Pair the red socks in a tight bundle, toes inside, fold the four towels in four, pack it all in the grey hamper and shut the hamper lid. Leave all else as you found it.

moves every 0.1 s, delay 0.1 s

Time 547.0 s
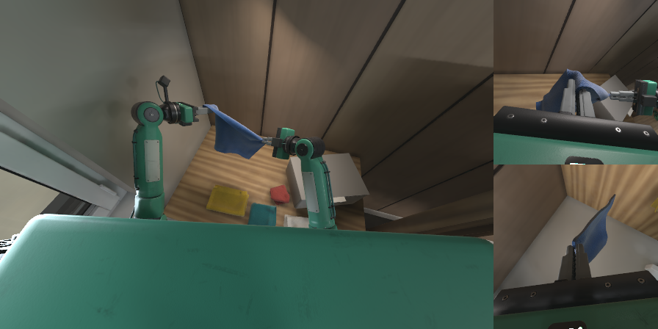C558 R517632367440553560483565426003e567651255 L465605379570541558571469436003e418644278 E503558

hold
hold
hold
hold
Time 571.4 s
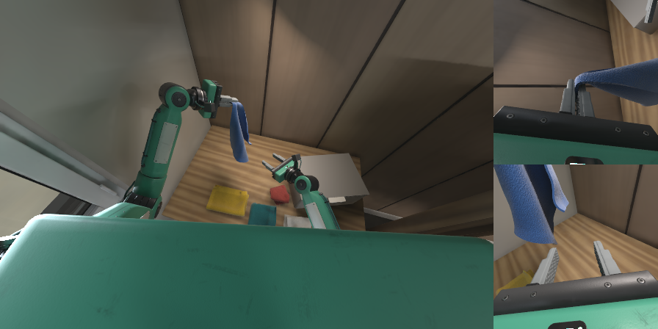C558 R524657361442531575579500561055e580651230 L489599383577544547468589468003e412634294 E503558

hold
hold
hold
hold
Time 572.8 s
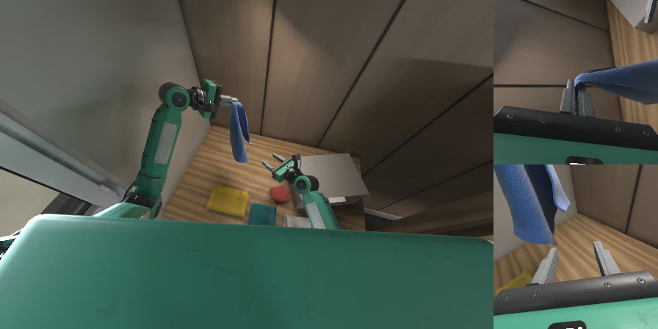C558 R524657361442531575579500561055e580651230 L489599383577544547468589468003e412634294 E503558

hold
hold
R488492506502501501497
R477486513503502502500
R472484517504502503497e468505516
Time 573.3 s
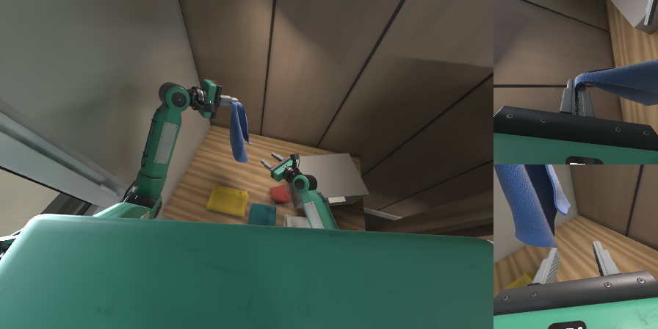C558 R521655363442529576579500561052e578651231 L489599383577544547468589468003e412634295 E503558

R474487516504501503494
R477490514504501502500
R480492513503502502500
R484496513502502502500
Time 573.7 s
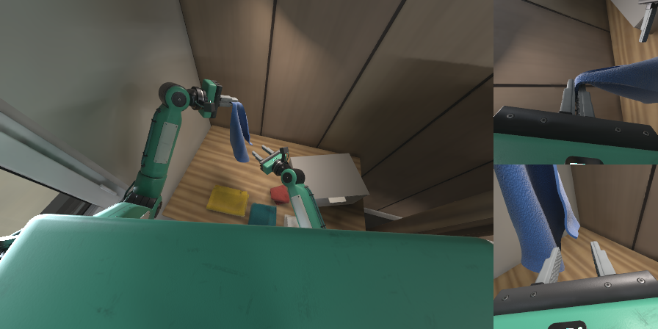C558 R511651369443523579581499559046e568653236 L489599383577544547468589468003e412634294 E503558

R486497513
R488500513501500500500
R489500513
R490502512
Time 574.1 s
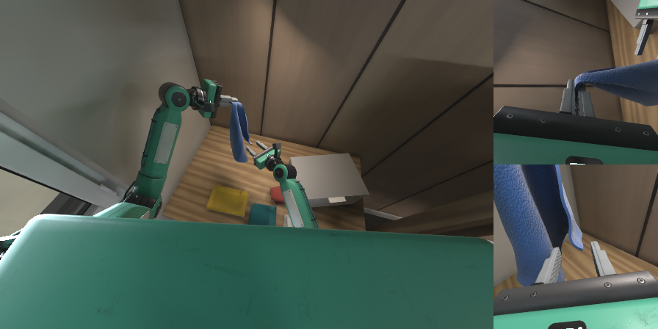C558 R505650376443521580581499558046e562653242 L489599383577544547468589468003e412634295 E503558

R491502511
R494504511
R497506510
R499503506
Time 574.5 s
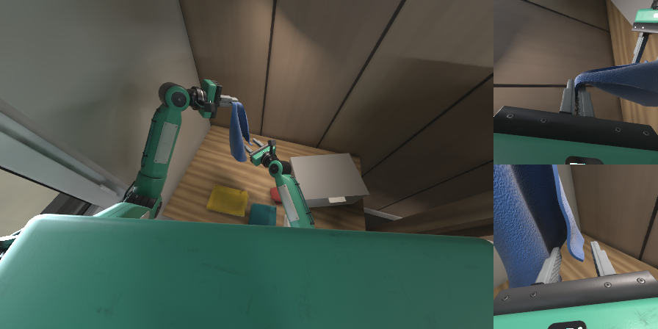C558 R501652381443521580581500558046e559652247 L489599382577544547468589468003e412634294 E503558

R500501501
hold
hold
hold
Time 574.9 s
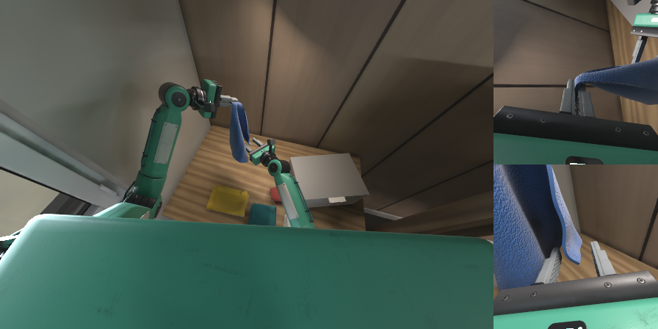C558 R501653382443521580581500558046e560652249 L489599382577544547468589468003e412634294 E503558

hold
hold
hold
R501499499500500500491
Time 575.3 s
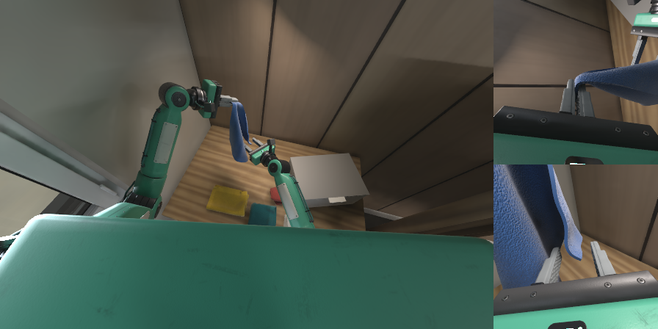C558 R501653382443521580581500558046e560652249 L489599382577544547468589468003e412634294 E503558

R500500498
R500500496500500500486
R500500496
R501500496
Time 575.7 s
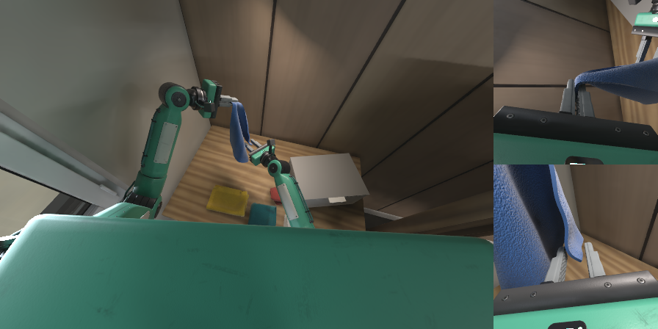C558 R501653381443521580581500558028e559652249 L489599382577544547468589468003e412634294 E503558

hold
R500500498500500500490
hold
hold
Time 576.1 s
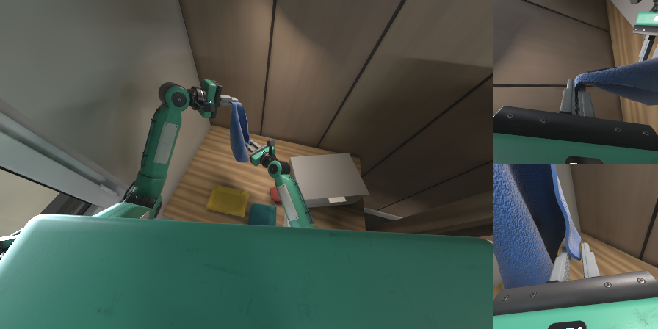C558 R501653381443521580581500558018e560652248 L489599382577544547468589468003e412634294 E503558

hold
hold
hold
hold
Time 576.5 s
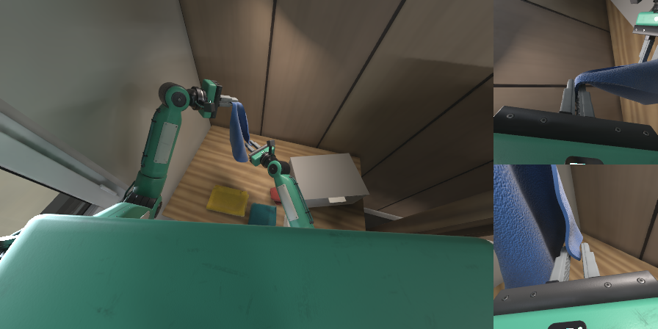C558 R501653381443521580581500558018e559652248 L489599382577544547468589468003e412634294 E503558

hold
hold
hold
hold
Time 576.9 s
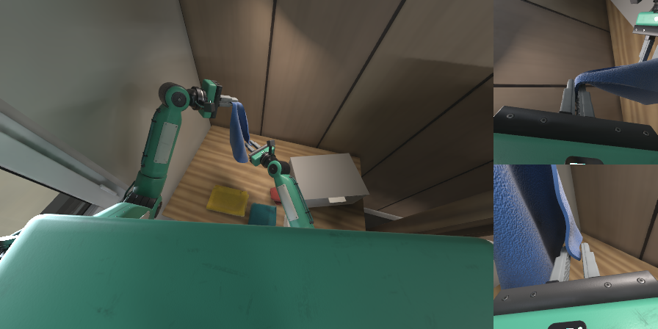C558 R501653381443521580581500558018e559652248 L489599382577544547468589468003e412634294 E503558

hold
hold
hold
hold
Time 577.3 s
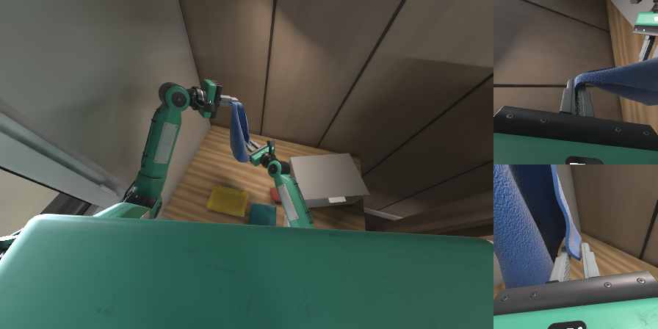C558 R501653381443521580581500558018e559652248 L489599382577544547468589468003e412634294 E503558

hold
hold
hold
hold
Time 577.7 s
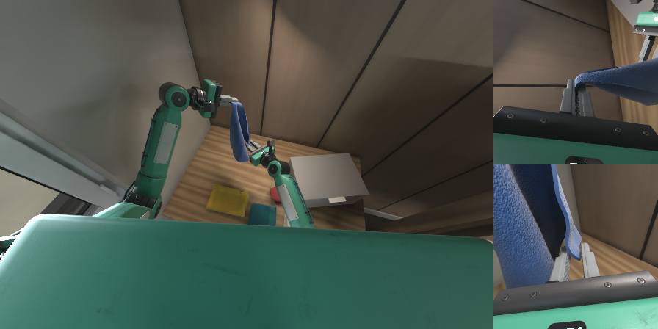C558 R501653381443521580581500558018e559652248 L489599382577544547468589468003e412634294 E503558

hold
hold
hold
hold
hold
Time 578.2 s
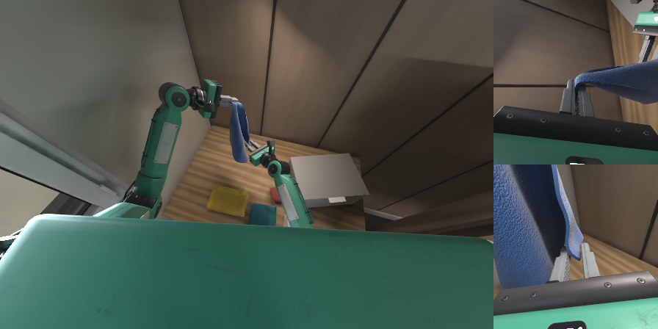C558 R501653381443521580581500558018e559652248 L489599382577544547468589468003e412634294 E503558

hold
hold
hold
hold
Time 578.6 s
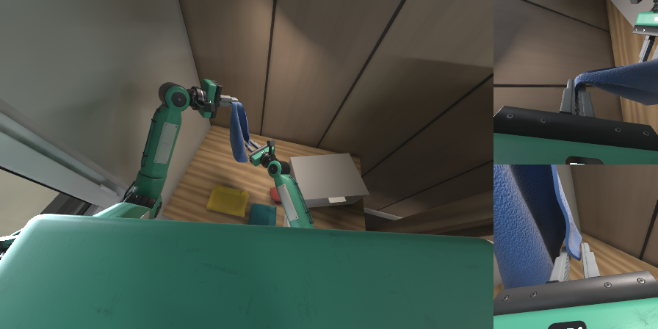C558 R501653381443521580581500558018e559652248 L489599382577544547468589468003e412634294 E503558

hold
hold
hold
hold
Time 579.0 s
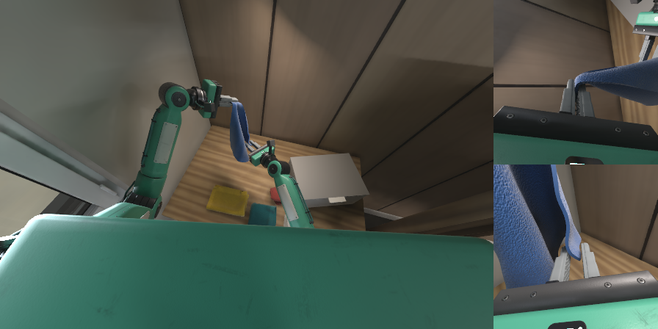C558 R501653381443521580581500558018e559652248 L489599382577544547468589468003e412634294 E503558

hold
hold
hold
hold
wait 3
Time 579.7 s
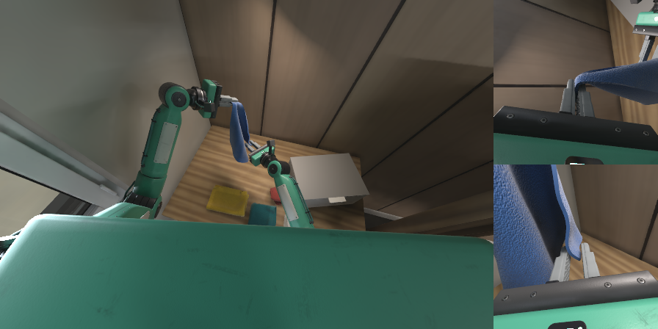C558 R501653381443521580581500558018e559652248 L489599382577544547468589468003e412634294 E503558

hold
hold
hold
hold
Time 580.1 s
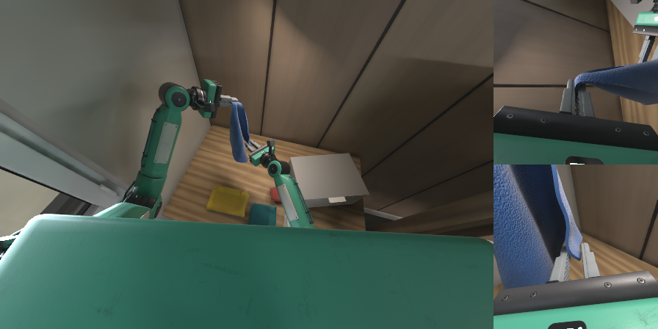C558 R501653381443521580581500558018e559652248 L489599382577544547468589468003e412634294 E503558

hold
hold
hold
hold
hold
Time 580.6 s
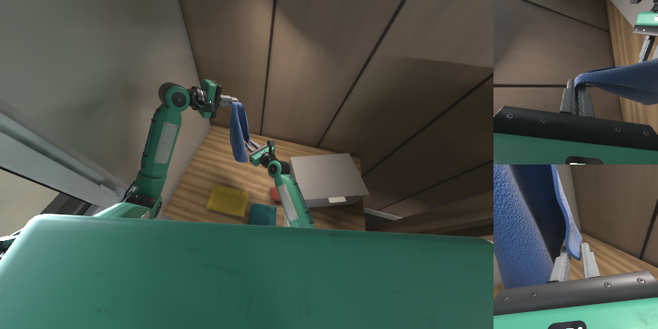C558 R501653381443521580581500558018e559652248 L489599382577544547468589468003e412634294 E503558

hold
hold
R501499498500500500491
hold
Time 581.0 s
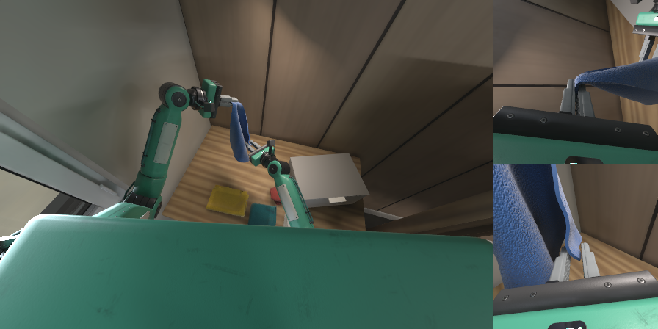C558 R501653381443521580581500558018e559652248 L489599382577544547468589468003e412634294 E503558

R501499499500500500496
hold
R500499499500500501503
Re498500501
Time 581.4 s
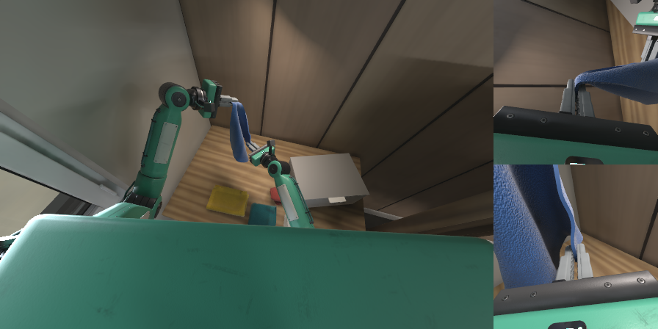C558 R501653381443521580581500558006e560652248 L489599382577544547468589468003e412634294 E503558

R501499499500500500495
hold
hold
hold
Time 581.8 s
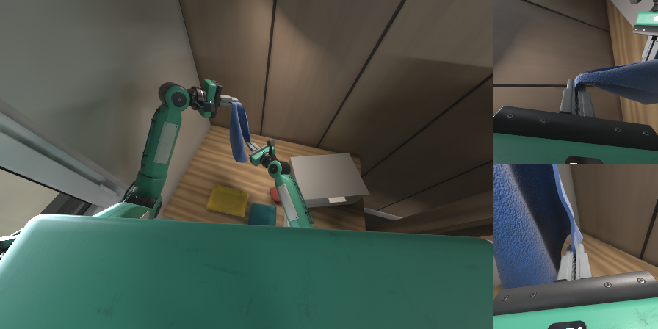C558 R501653381443521580581500558003e559652248 L489599382577544547468589468003e412634294 E503558

hold
R500499498
hold
hold
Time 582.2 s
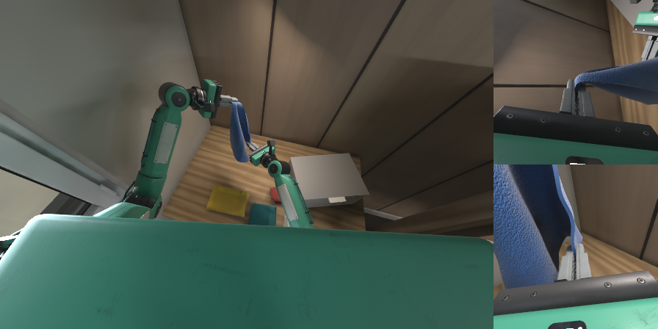C558 R501653381443521580581500558003e559652248 L489599382577544547468589468003e412634294 E503558

hold
hold
hold
hold
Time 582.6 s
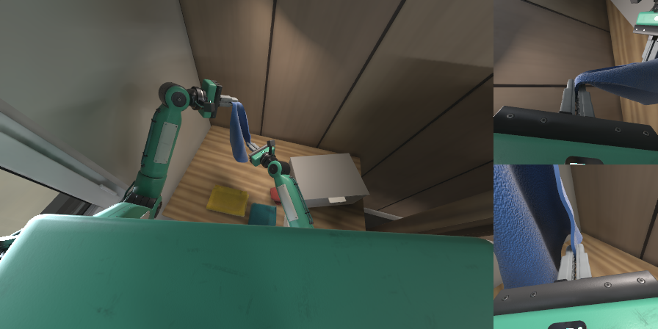C558 R501653381443521580581500558003e559652248 L489599382577544547468589468003e412634294 E503558

hold
Le516506498
Le531510496
R501499499 Le538511495
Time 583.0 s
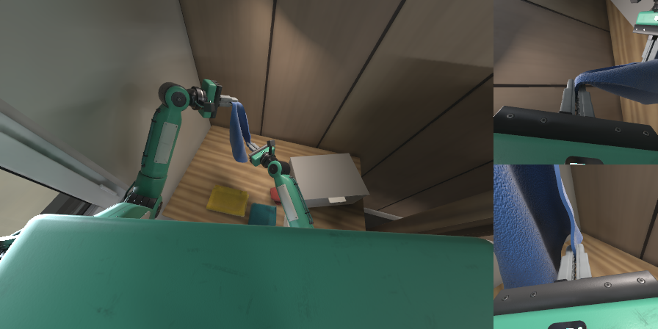C558 R501653381443521580581500558003e559652248 L489599383577544547468589468003e415635294 E503558

Le538509496
Le534507497
hold
hold
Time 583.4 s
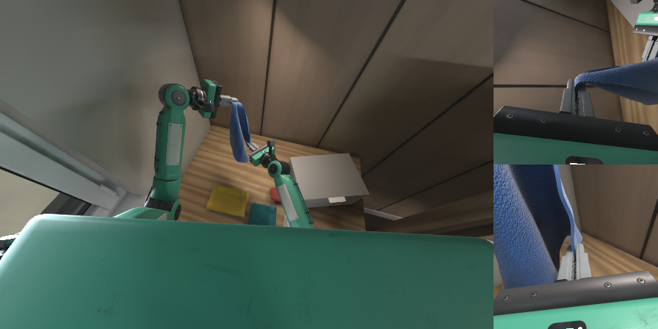C558 R501654381443521580581500558003e559652248 L489599382577544547469589468003e429639292 E503558

L499499499
hold
hold
hold
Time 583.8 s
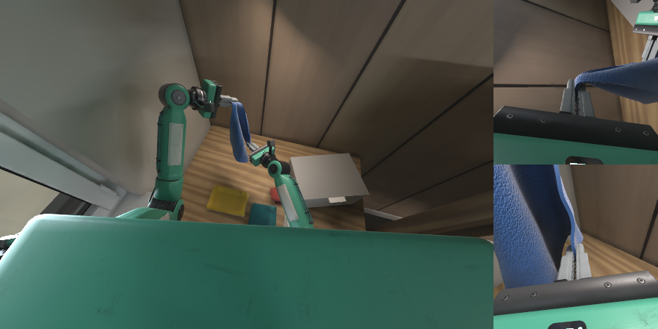C558 R501653381443521580581500558003e559652248 L489599382577544547468589468003e431639292 E503558

hold
hold
hold
hold
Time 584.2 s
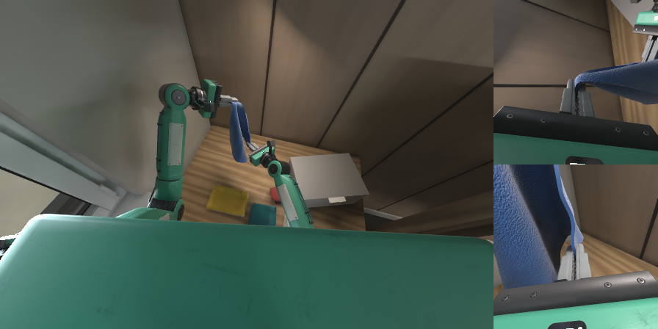C558 R501653381443521580581500558003e559652248 L489599382577544547468589468003e430639292 E503558

R506503492500498492500 L493507494501501501500
R512506485499496485500 L486516490502503502500e490507485
R515506482499495482500 L482521487502504502500e488509481
R515504482498495481500 L484521487502504502500
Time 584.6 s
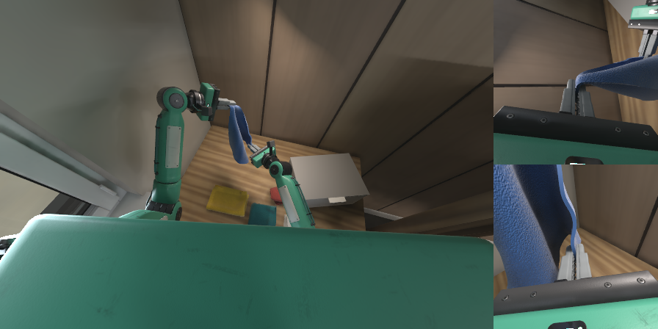C558 R503655378444527578579492560003e560652246 L486602381577544546467589470003e428640289 E503558

R514502483498495482500 L484522489502503502500
R514500484498495483500 L484523491502503503500
R514499485499495483500 L484524491502504504500
R514499485499495483500e511500500 L485524490502504505500
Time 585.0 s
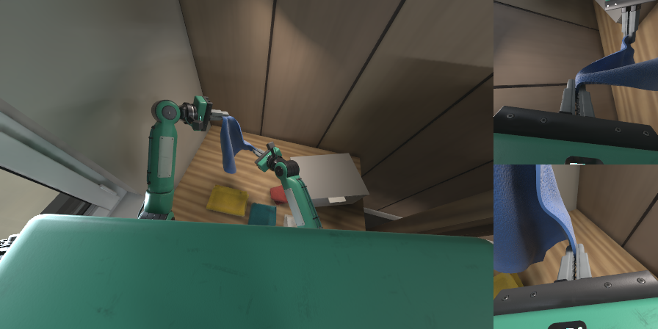C558 R509656372447543573571474566003e566652244 L479612377578545543463589474003e422643281 E503558

R512498485498496484500 L486524490502503505500
R511498485498496484500 L486525490502503506500e490504483
R510496485499496484500 L487525490502503507500
R510495486499495484500 L489526490503503508500
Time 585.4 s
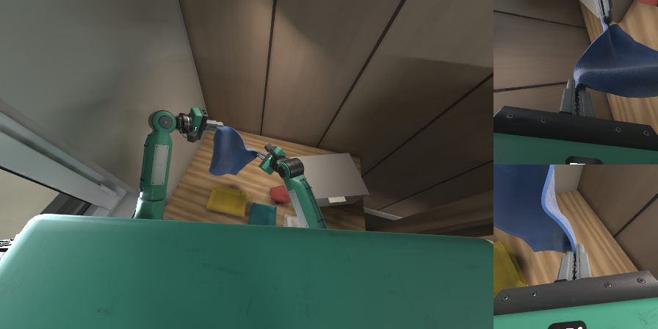C558 R514656366455556569559460571003e570652244 L473622373576550541455587478003e416645274 E503558

R509494486499496485500 L490527490503503508500
R508494487498496485500 L491527490503503508500
R505495486498496485500 L492527489503503509500e491502486
R505495487498495484500 L493527489503503510500e493502486
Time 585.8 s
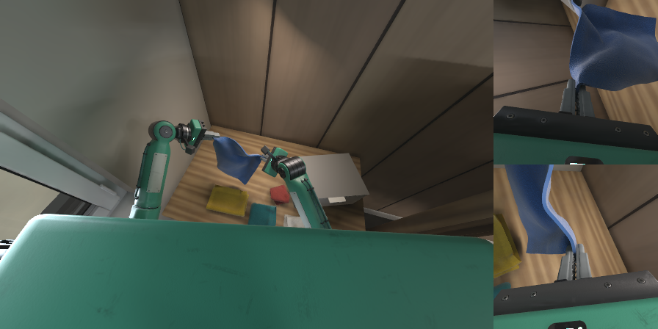C558 R518654360465566566544450574003e575652245 L469634369572557540445582484003e411646267 E503558

R504496486499495483500 L494527488503503511500
R503495486499495483500 L495527488504503512500
R502496486498496483500 L496527488504503513500
R501496487498496484500 L497525488503503512500
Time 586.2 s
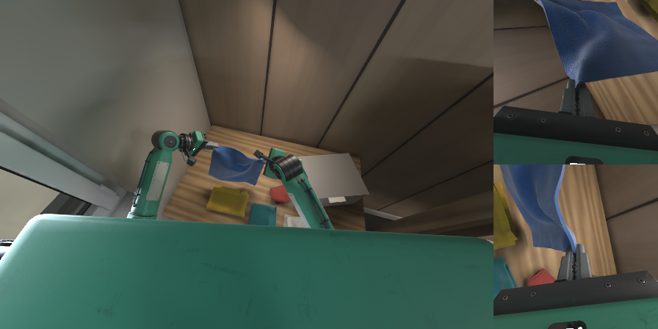C558 R519653355477575563526443578003e577651249 L466646365565565539432573490003e407646261 E503558

R501498491499497490500 L498516492502502508500e497500493
hold
hold
R501499499500500500500
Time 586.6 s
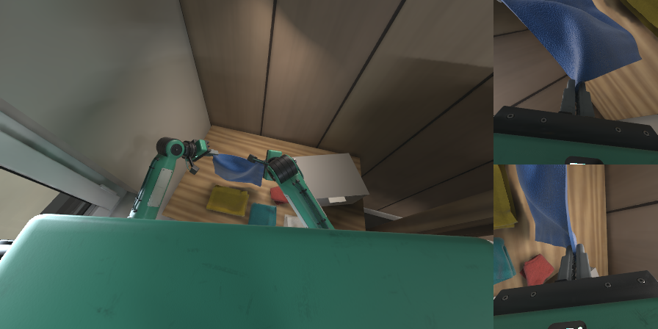C558 R520652352486578561514441579003e578650252 L465653362558571540424565494003e405646258 E503558

R500499499 L501499499
hold
hold
hold
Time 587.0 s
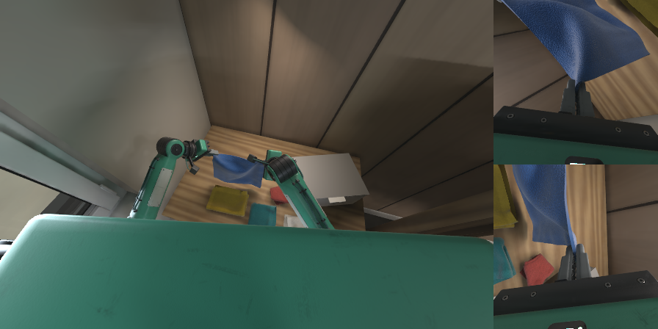C558 R520652352486578560515441580003e578650252 L465653362558571540424565494003e405646258 E503558

hold
hold
hold
hold
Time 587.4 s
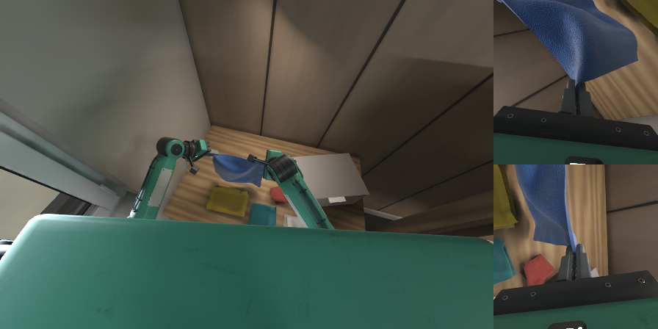C558 R520652352486578561515441580003e578650252 L465653362558571540424565494003e405646258 E503558

hold
hold
hold
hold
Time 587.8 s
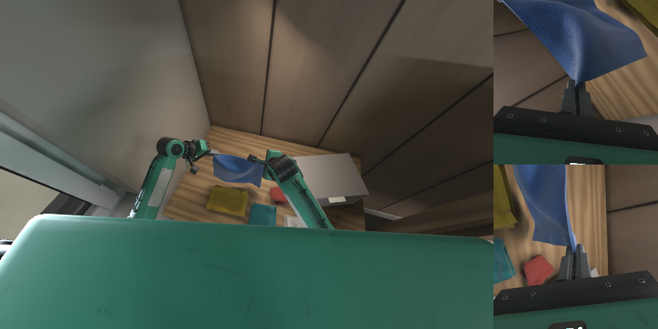C558 R520652352486578561515441580003e578650252 L465653362558571540424565494003e405646258 E503558

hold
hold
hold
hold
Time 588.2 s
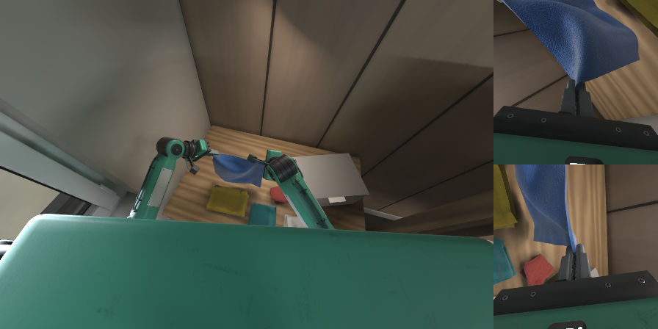C558 R520652352486578561515441580003e578650252 L465653362558571540424565494003e405646258 E503558

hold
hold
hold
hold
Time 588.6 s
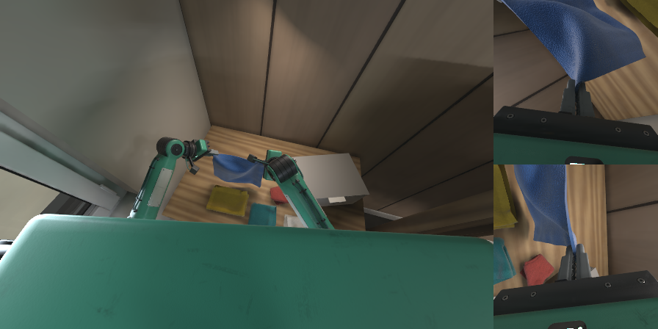C558 R520652352486578561515441580003e578650252 L465653362558571540424565494003e405646258 E503558

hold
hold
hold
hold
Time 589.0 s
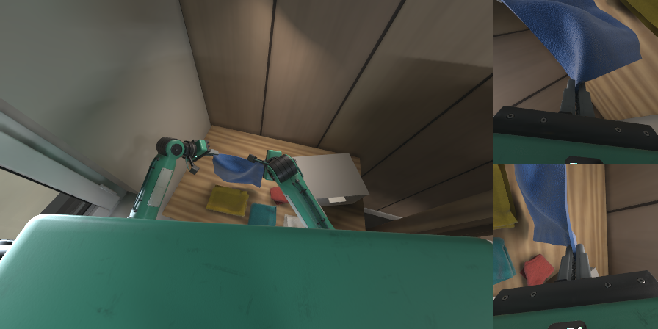C558 R520652352486578561515441580003e578650252 L465653362558571540424565494003e405646258 E503558

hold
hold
R500499515 L500500514499499500500
R500498530 L499501530498499499500
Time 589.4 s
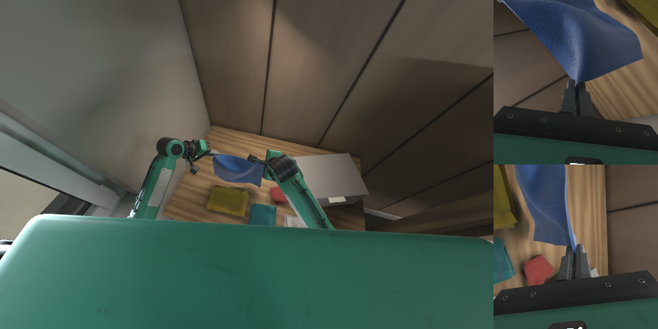C558 R520652352486578561515441580003e578650252 L465653362558571540424565494003e405646258 E503558

R501499539499500500500 L499501539498498499500e510495535
R502499538 L499502539498498499500e512495533
R502498534 L500501535498498500500e512494532
R503498531500499500500 L501500532498498500500e510492532
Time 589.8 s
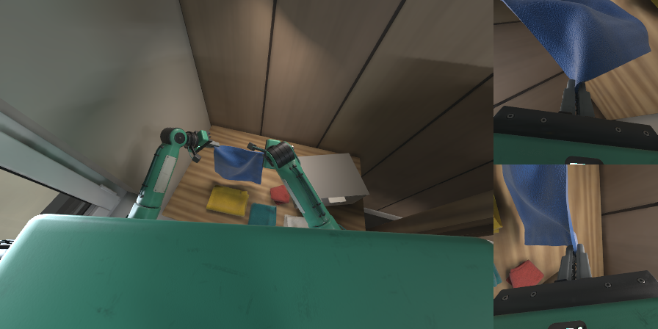C558 R520652366487579560515442580003e575648263 L465654376558571539425566491003e408644269 E503558

R504498530 L503500530498498500500e511492530
R505498531499500500500 L504501531498498499500e512491530
R506500533499501499500 L505502533498499500500e513489531
R507501534498501499500 L506502534
